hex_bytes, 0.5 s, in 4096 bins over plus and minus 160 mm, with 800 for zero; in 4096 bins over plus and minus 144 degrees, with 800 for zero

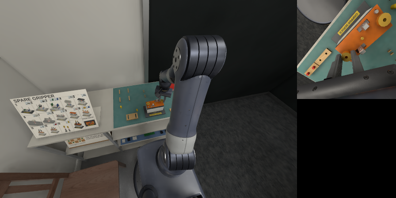R 108 594 458, 0 100 -1, -96 0 29, 24. Base. Head -13 52. Camera 732, 1 79 62, 100 -1 0

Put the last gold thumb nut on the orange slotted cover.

80480583280180082BFFF800800800800800
